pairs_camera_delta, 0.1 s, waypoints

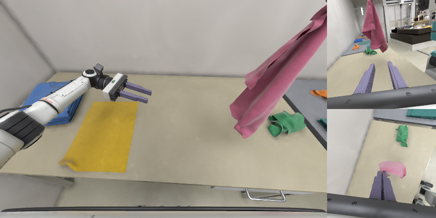R 317 -201 211, 15 28 95, 15 94 -30, 3. L -72 -55 523, 95 31 -3, -26 74 -62, 40. Base. Head 0 50. Camera 1367, 0 -64 -77

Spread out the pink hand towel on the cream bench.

R: position x=+73 y=+19 z=-26 rotation rx=+0.1 ry=+5.8 rz=+6.5 grip=+3 | L: position x=+1 y=+1 z=+0 rotation rx=+0.2 ry=-0.7 rz=+0.2 | base forward=+0 left=+0 turn_left=+0.0 | head pan=-0.3 tilt=-0.1
